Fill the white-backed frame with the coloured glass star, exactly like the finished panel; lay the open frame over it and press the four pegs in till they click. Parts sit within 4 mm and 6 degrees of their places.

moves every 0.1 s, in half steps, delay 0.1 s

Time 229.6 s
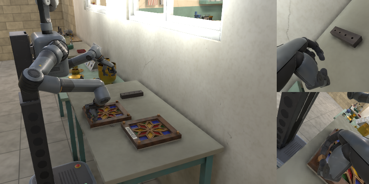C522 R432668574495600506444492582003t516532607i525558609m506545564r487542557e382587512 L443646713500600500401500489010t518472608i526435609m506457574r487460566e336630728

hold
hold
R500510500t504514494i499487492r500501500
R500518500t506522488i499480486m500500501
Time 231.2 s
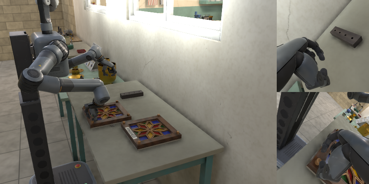C522 R430667575495600506444492582011t517527607i526565609m506545570r487540564e381586512 L443646713500600500401500489010t518472608i526435609m506457574r487460566e336630728

R489504512m500499505
R494510505
R500516500
R503522497
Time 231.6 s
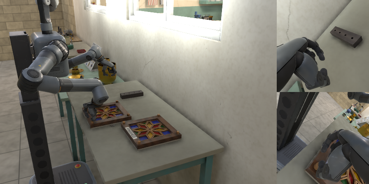C522 R429669577495600506444492582011t517527608i526565609m506544575r487540566e381587513 L443646713500600500401500489010t518472608i526435609m506457574r487460566e336630728

R503526497
R501532499501500501500
R499530501t499498503
hold
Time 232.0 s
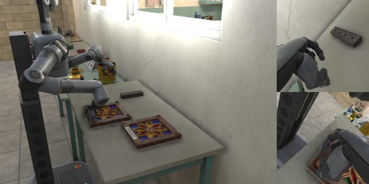C522 R430671576495600505444493582008t519530602i526565609m506544575r487540566e382588513 L443646713500600500401500489010t518472608i526435609m506457574r487460566e336629728

Rt498496507
R494524502t498495508
Rt497494509r500500501
R494526502t497493510
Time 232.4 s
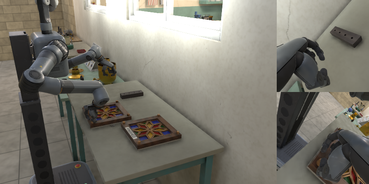C522 R430671576496600504443494582007t518531601i526565609m506544575r487540566e383588513 L443646713500600500401500489010t518472608i526435609m506457574r487460566e336630728

R496528504t497492510
Rt497491511
Rt497490511
Rt497490511
Rt497490511
